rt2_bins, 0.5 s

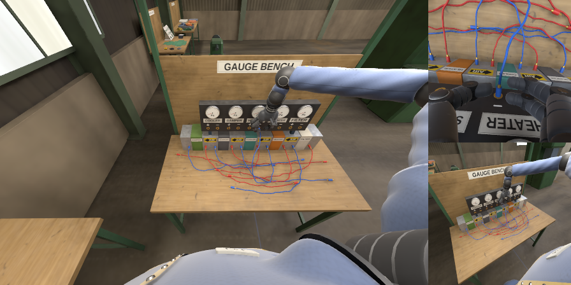R 772 -413 265, 19 -2 -98, 10 100 0, 23, tips 0 -23 158, 15 22 160, -15 22 160. Base. Camera 137 -20 883, 67 -9 -74, -14 -99 0

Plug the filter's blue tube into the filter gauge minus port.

0 61 161 149 128 130 172 218 128 128 128 128 128 128 128 128 128 128 128 128
